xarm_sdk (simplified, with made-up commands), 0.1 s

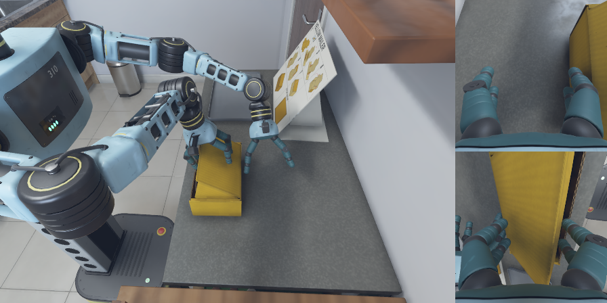R 488 8 971, 29 1 -96, -96 -3 -29, 81, tips 19 -44 131, 19 54 128, -19 54 128, -19 -44 131. L 644 31 922, 18 -63 -75, -98 -13 -12, 112, tips 19 66 131, 19 -66 132, -19 -66 132, -19 65 131. Base. Camera 586 -464 1494, -8 69 -72, 100 8 -4
right.set_servo_cartesian([488.1, 8.3, 970.5, -163.1, 0.1, -88.2])
right.set_gripper_position(615)
right.move_thumb(18.7, -43.5, 131.4)
right.move_index(18.6, 53.5, 128.2)
right.move_middle(-18.6, 53.8, 128.0)
right.move_ring(-18.6, -44.2, 131.3)
left.set_servo_cartesian([643.8, 30.8, 922.5, -170.9, -40.2, -88.4])
left.set_gripper_position(850)
left.move_thumb(18.6, 65.7, 131.3)
left.move_index(18.6, -65.6, 131.6)
left.move_middle(-18.6, -65.7, 131.6)
left.move_ring(-18.6, 65.4, 131.1)
base.move(0.0, 0.0, 0.0)

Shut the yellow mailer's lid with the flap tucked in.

right.set_servo_cartesian([482.5, 7.8, 964.7, -168.9, 0.2, -88.2])
right.set_gripper_position(537)
right.move_thumb(18.7, -42.7, 130.9)
right.move_index(18.6, 43.5, 131.2)
right.move_middle(-18.6, 46.8, 131.0)
right.move_ring(-18.6, -42.9, 131.2)
left.set_servo_cartesian([644.2, 30.8, 922.2, -170.9, -40.2, -88.3])
left.move_thumb(18.6, 66.0, 131.2)
left.move_index(18.6, -66.2, 131.3)
left.move_middle(-18.6, -66.2, 131.4)
left.move_ring(-18.6, 65.6, 130.9)
base.move(0.1, 0.0, 0.0)
